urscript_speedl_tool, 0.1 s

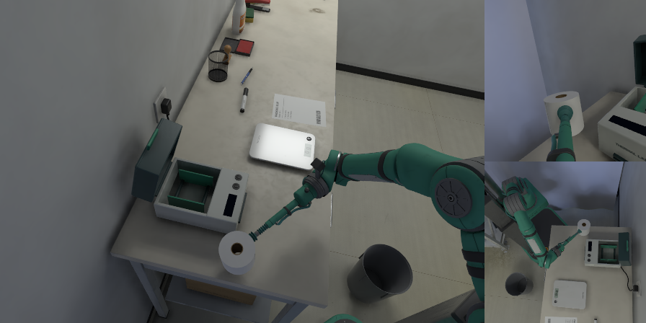R 85 708 314, -77 22 -60, -62 -1 79, 0. Camera 813, 7 79 61, 100 -9 0

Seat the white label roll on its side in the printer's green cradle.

speedl(in_tool([0.118, 0.090, -0.002, 0.10, -0.48, -0.36]), a=5)
rq_move(255)
